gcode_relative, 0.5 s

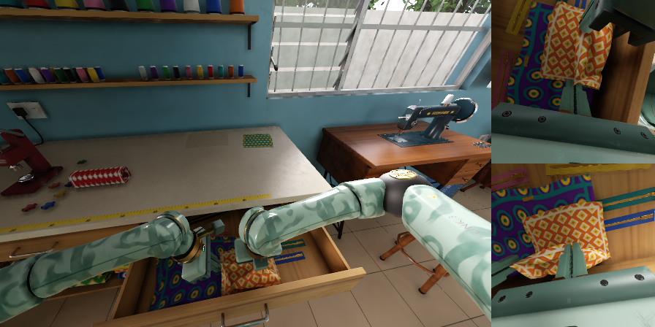R 443 -82 79, 18 0 -98, 0 -100 0, 2. L 444 26 79, 0 -43 -91, -100 -1 0, 2. Base. Head -10 35. Camera 219 -15 586, 81 -14 -57, -17 -98 0

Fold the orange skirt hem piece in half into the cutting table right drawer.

T1 G91 G1 X22.3 Y1.2 Z-14.9 A0.0 B0.0 C0.0 S2.5
T2 G91 G1 X23.6 Y1.7 Z-15.2 A0.0 B0.0 C0.0 S0.0
